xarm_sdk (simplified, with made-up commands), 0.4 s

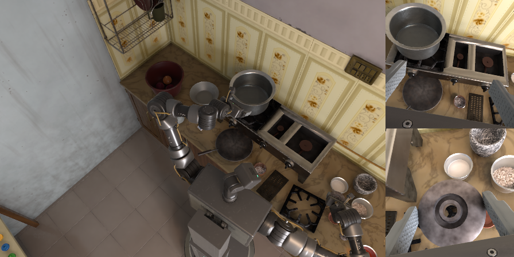R 462 -438 1105, 67 4 -74, 7 -100 0, 84. L 423 194 1515, 74 -10 -66, -14 -99 0, 110. Base. Camera -324 -173 2692, 37 35 -86, 60 -80 -6
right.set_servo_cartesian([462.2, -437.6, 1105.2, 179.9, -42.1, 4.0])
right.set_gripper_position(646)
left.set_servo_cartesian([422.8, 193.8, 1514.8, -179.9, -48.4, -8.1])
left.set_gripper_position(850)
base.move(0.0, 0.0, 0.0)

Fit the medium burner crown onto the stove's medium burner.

right.set_servo_cartesian([472.5, -426.6, 1104.1, 179.9, -42.1, 5.4])
right.set_gripper_position(608)
left.set_servo_cartesian([422.5, 193.4, 1515.4, -179.9, -48.4, -8.1])
